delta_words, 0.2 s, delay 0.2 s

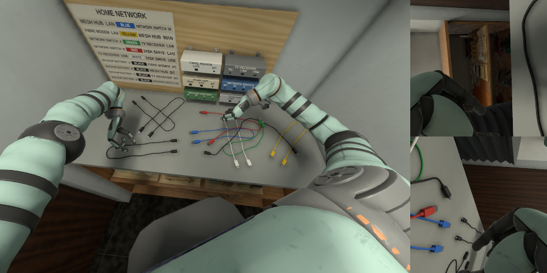R 104 438 403, -60 71 37, -52 0 -85, 17, tips 12 19 104, 13 60 105, 5 36 62. L -283 488 271, 58 75 -31, 47 0 88, 16, tips 12 -19 105, 13 -59 105, 6 -36 63. Base. Head -22 50. Camera 571, 3 83 55, 100 -4 0

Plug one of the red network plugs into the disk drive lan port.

R left 16 down 16 near 20 tipnear 1 ccw 25 tipright 1 close 1t500500500i500500500m500500500 L right 0 tipaway 0 open 1i500500500m500500500 B500500500 E501500
